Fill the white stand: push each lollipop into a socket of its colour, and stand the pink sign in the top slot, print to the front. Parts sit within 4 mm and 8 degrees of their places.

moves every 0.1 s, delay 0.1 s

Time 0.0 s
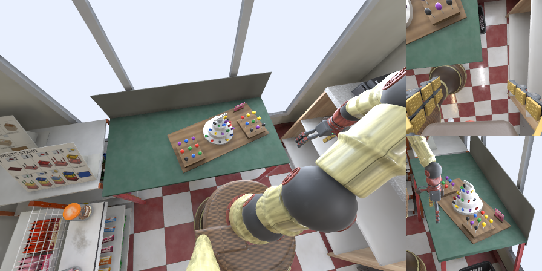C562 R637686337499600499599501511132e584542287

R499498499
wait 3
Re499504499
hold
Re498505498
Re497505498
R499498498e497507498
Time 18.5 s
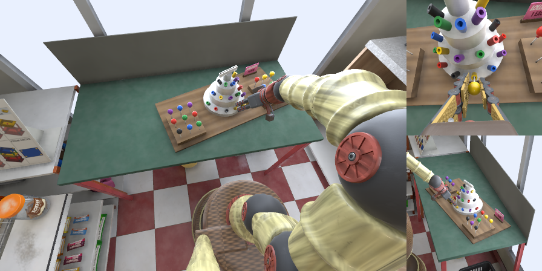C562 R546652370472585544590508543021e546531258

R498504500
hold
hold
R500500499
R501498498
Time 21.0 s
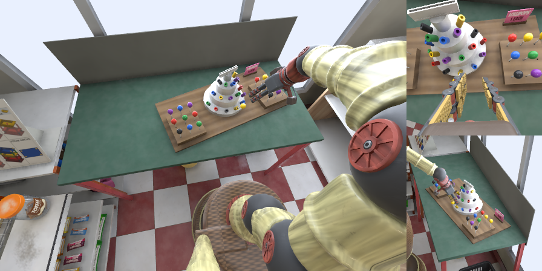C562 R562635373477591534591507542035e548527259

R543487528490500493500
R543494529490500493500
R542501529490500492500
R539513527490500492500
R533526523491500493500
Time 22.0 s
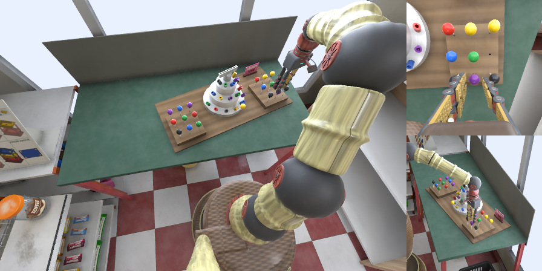C562 R596648395499600500591501542035e564540302

R499520499500500499500
R500511500
R499503499
hold
R499498499
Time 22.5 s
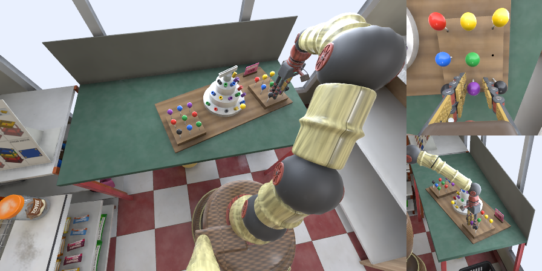C562 R596658395500600500591500541035e564543306

hold
hold
hold
R498498499
hold
hold
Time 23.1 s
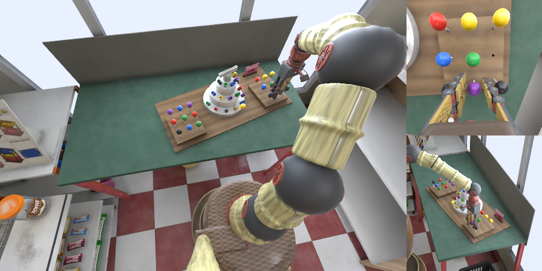C562 R596658395500600500591500541035e564543306

hold
R499498499500500500478
hold
hold
hold
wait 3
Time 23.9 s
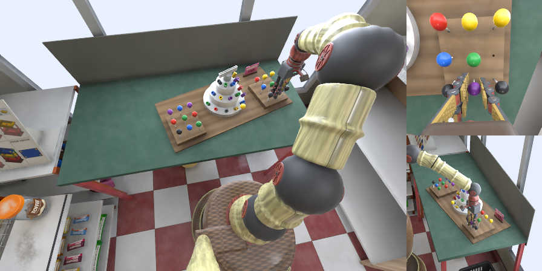C562 R596658395500600500591500541022e564543306

hold
R500491499
R500477500
R498462501501500503500
R495452502501501508500
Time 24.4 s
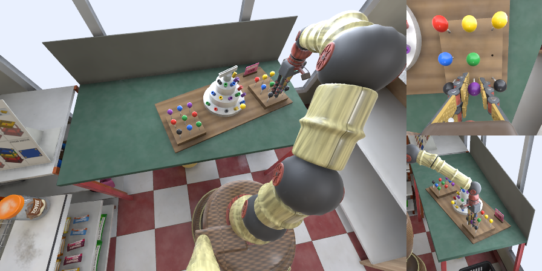C562 R596654395500600500591500542021e564542304

R491451502500501513500
R483456503500501515500
R473471504501501516500
R463488503501501516500
R457505502501501516500
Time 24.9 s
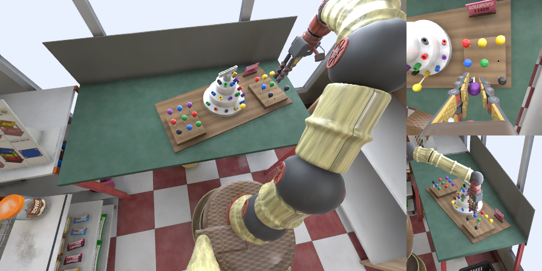C562 R588632398478598502590519540021e565539302

R456519501501501517500
R462527500501501516500
R471527500501500514500
R479521499501500510500
R487516498500501505500
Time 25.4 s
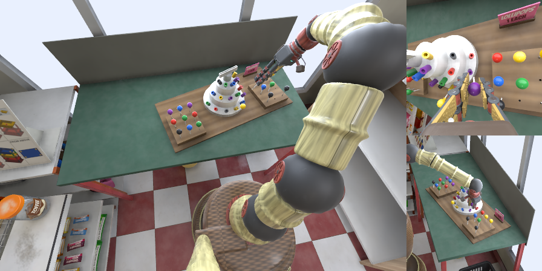C562 R569641399452588504581543539021e566542305

R492508498500501502500
hold
hold
hold
R498502499500499501500
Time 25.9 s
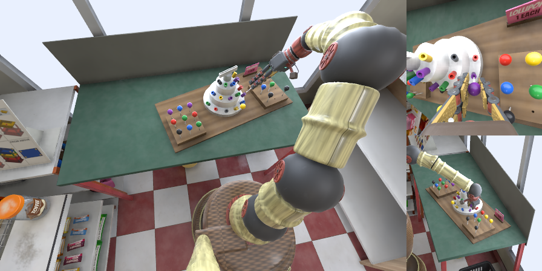C562 R565646399448585505579547539021e566543306

R496505499499499502500
R494508499
R493509499
R492508498
R493507498
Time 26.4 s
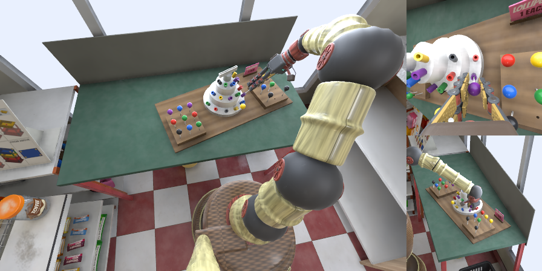C562 R563650399446584503578549539021e567545308

R493508498
R494508499
R494507498
R494506498
hold
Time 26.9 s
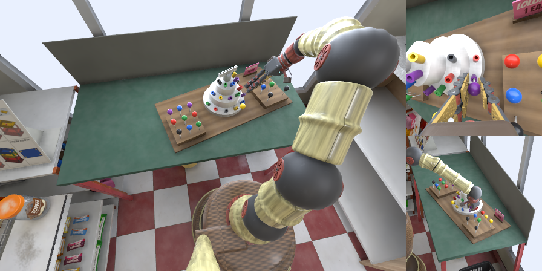C562 R561653399446584503578548539021e566546309

hold
R498500499
R500498499
hold
R500497499
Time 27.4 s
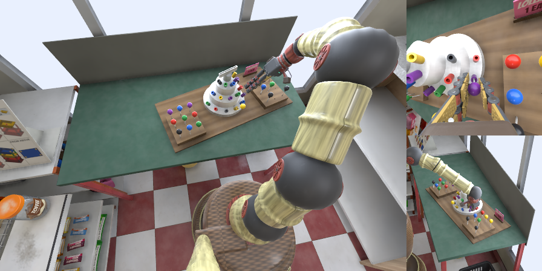C562 R561653399446584503578549539021e566546309

hold
hold
R500497499500500501513
hold
hold
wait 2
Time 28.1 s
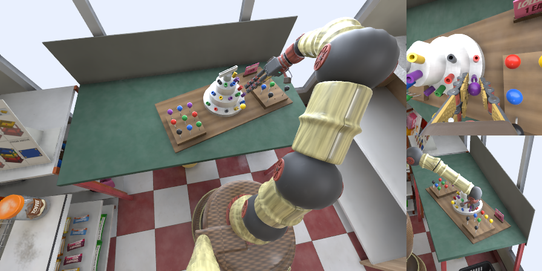C562 R561652399446584503578549539025e566546309

hold
R504491499
R513477499
R517471502500500497500
R514478508500500493500
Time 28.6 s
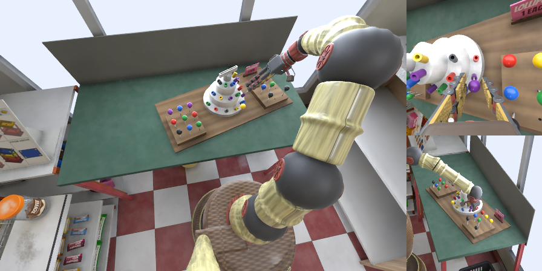C562 R564648399445584503578549539035e567545308

R509488513500499489500
R506495517500499485500
R505497518499499483500
R504499517499499482500
R504502517500499482500
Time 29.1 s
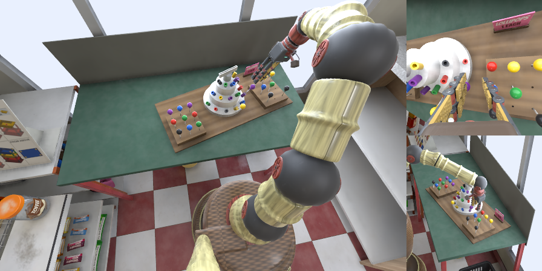C562 R570642407465594501586532540035e564544310

R503504517500499483500
R503508516500499484500
R502512514500499485500
R501518509500500489500
R500524503501500495500
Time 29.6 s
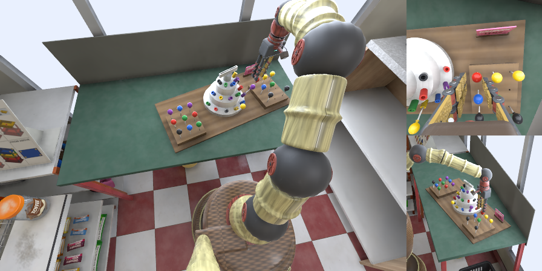C562 R572647416495600500591504541035e557547316

R500525499
R500519498
R500511498
hold
hold
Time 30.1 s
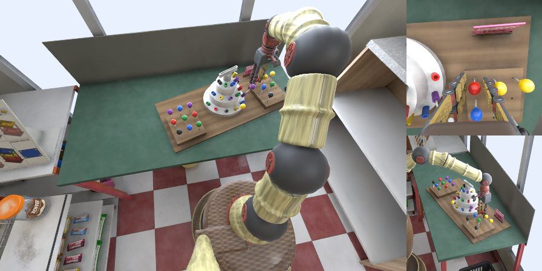C562 R572658417500600500591500541035e556550319

hold
hold
R500498499500500500478
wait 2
R499499499
hold
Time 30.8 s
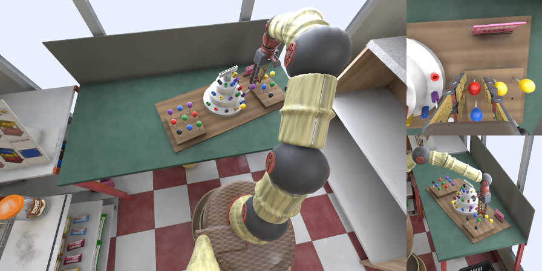C562 R572658417500600500591500541032e556550319

hold
R500498499
hold
R500496499
R500484500
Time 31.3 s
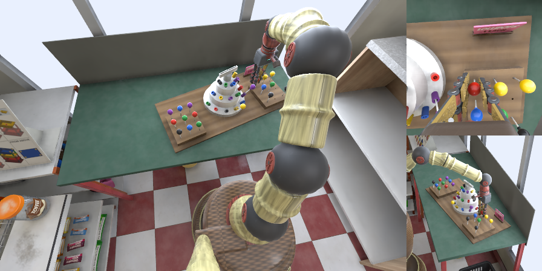C562 R572658417500600500591500541021e556550319

R499472500
R496470501498500504500
R493477501495500508500
R491486501493501512500
R489490501492501515500
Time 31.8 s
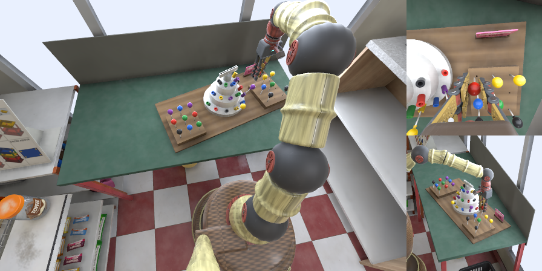C562 R571647418494600497591507541021e557549320

R487492500492501516500
R486494500492501516500
R484497499491501516500
R484501498492501516500
R487504497494501513500
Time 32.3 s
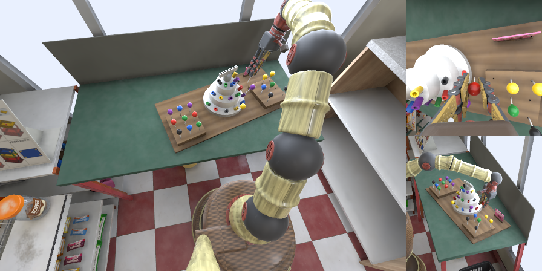C562 R563644418466593483585538536021e563558329

R490506496496500509500
R493503497498500504500
hold
R499498498
hold
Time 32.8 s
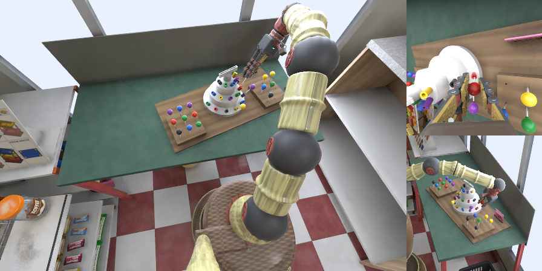C562 R559646417454586477579552532021e566563333

hold
hold
R499500499
hold
hold
hold
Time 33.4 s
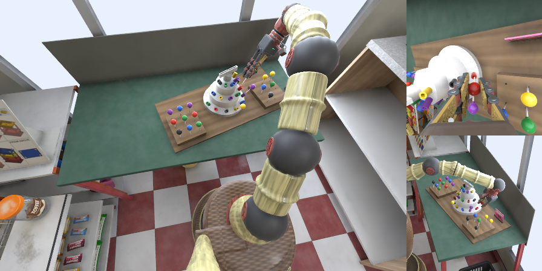C562 R559647417454586477579552532021e566564333

R498501497499500501500
R496505496498500502500
R494508495499500502500
R494509495
R494507495
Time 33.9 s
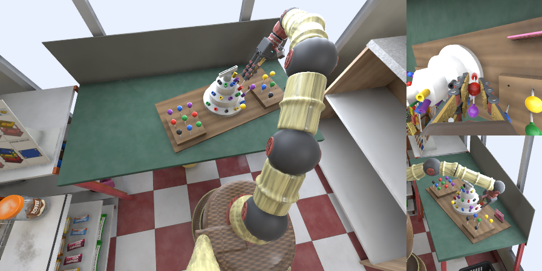C562 R557650416452584475578554531021e566565334

R494507496
R495507496
R495506496
R495505497
R496504497
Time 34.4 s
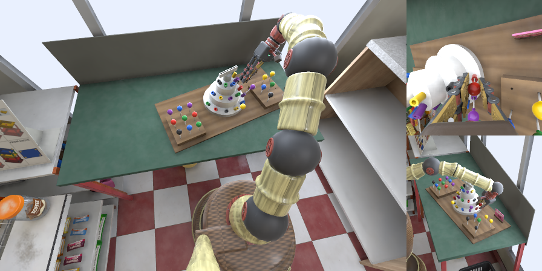C562 R555653415452584476578554531021e565564333

R496504497
hold
hold
R498501498
R500499499
R500498499
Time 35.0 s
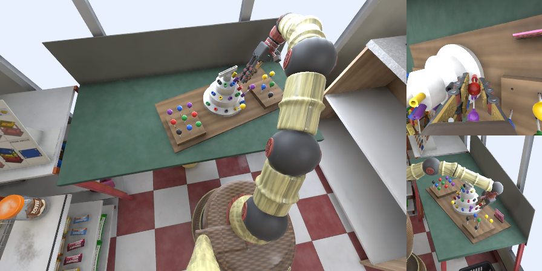C562 R555653415452584476578554532021e565564334

hold
hold
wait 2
R500497499
hold
hold
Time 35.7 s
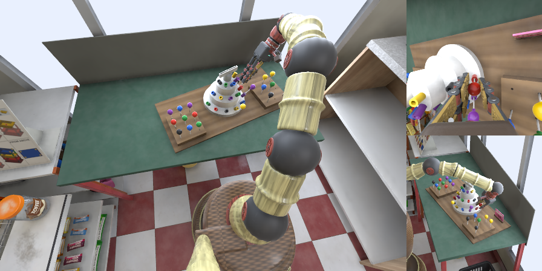C562 R556653415452584476578554531021e565564333

R500497499500500500513
hold
hold
hold
hold
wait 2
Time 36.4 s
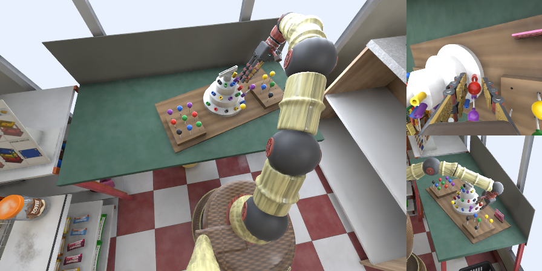C562 R556653415452584476578554531035e565564333

hold
R503490501
R511476505
R517469506501500497500
R520472501504500493500
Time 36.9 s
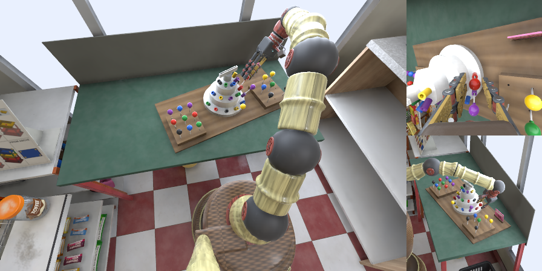C562 R559647417452584476578553532035e566564334

R520478494506499490500
R520484487507499487500
R520493483508499485500
R519498481508499485500
R518503481507499485500
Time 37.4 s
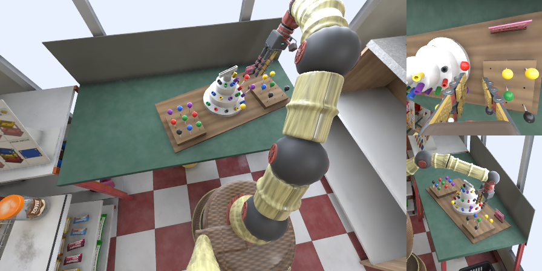C562 R571639412472595486587531538035e564553323

R516508481507499485500
R513514483507499486500
R510520487507500487500
R506525492505500490500
R502528496
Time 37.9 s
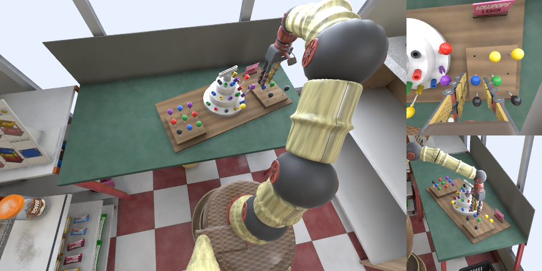C562 R578647404497600499591503541035e559542309

R500525499
R500519499500500499500
R500510498
R499503498
hold
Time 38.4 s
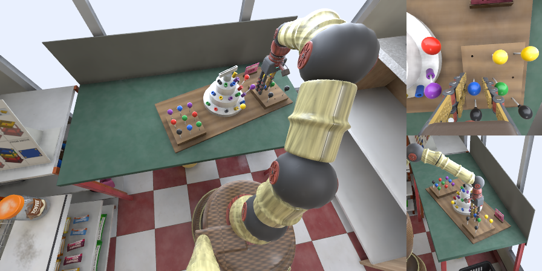C562 R579659403500600500591500541035e558544310

hold
R500498499500500500478
hold
hold
hold
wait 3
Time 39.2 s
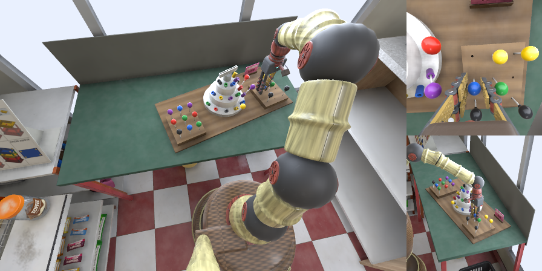C562 R579658403500600500591500541025e558544310

hold
hold
hold
R499491500
R499477500
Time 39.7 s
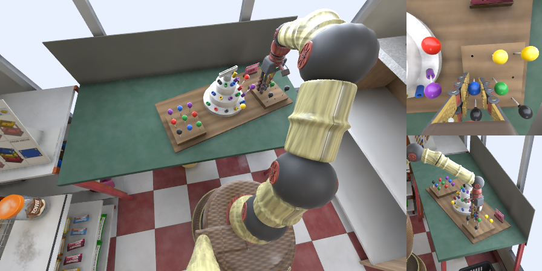C562 R579658403500600500591500541021e558544310

R498466498502500503500
R496462493505500507500
R493466486507500511500
R489474478508501513500
R486484473508501514500
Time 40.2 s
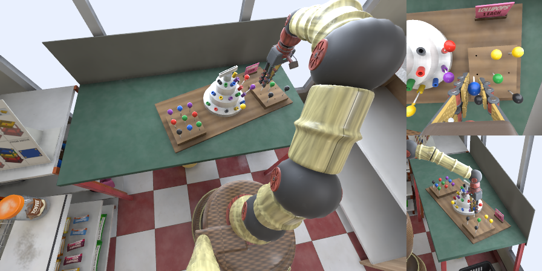C562 R577643401491599506591506541021e558538300

R484491470508500515500
R482498469508500515500
R481503470509501514500
R480509474508501513500
R481513480507500512500
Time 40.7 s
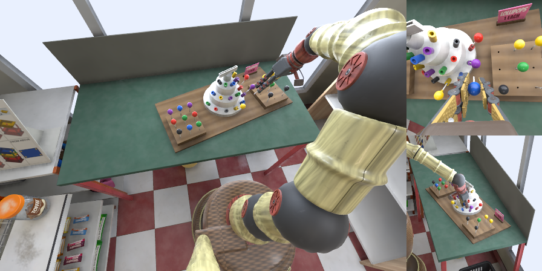C562 R568639386466591523588522542021e557531281

R485514489505500509500
R491511495502500505500
R495506498501500502500
hold
hold
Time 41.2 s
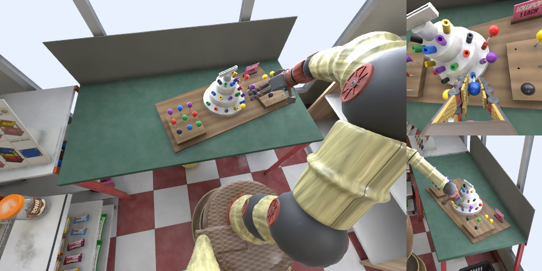C562 R561646381454583530584531544021e557532278

R500498499
hold
hold
R498502499
R495506499
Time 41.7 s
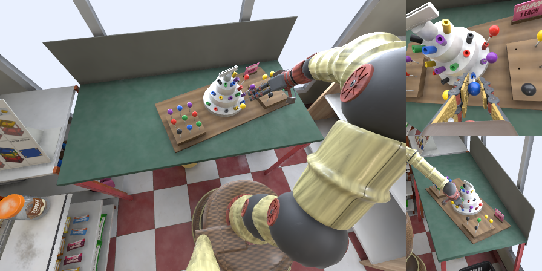C562 R561646381454583530584531544021e557532278

R494509500
R494509501
R494508502
R494507501
R494507501
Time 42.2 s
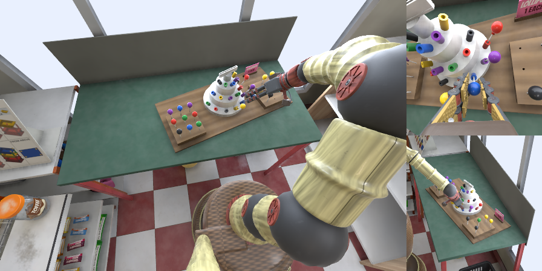C562 R558651382454583530584531544021e557534281

R495506501500500501500
R496505500
R496504500
R496503500
hold
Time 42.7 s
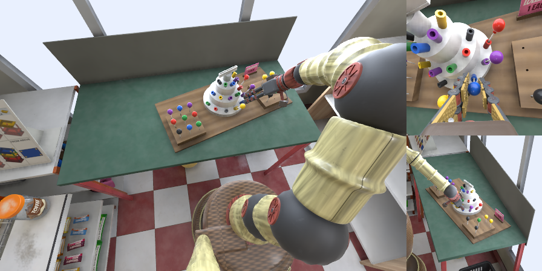C562 R557653383453583531584531544021e557534282

hold
R498500499
R500498498
R500497498
hold
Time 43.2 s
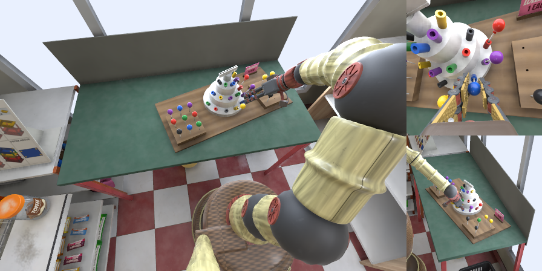C562 R557653382453583530584531544021e557534282

hold
R500497498500500500513
hold
hold
hold
hold
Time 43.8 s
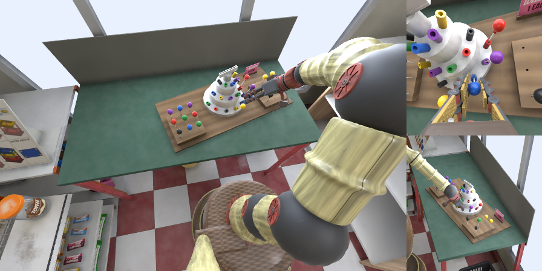C562 R557653382454583530584531544024e557534281

R500499500
R504491498
R512477493
R519469492499500498500
R522473498496499494500
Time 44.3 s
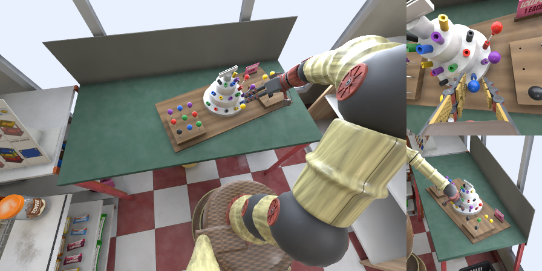C562 R560648381454583530584531544035e557533279

R523481505492499490500
R524487511490499487500
R526490513489499485500
R527494513489499484500
R525500513490499485500
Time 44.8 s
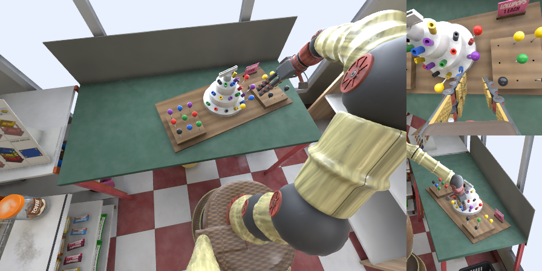C562 R573639384470594517589521541035e558531283

R523507512490499485500
R519516510490499485500
R513525507490499486500
R507530504493499489500
R502531501
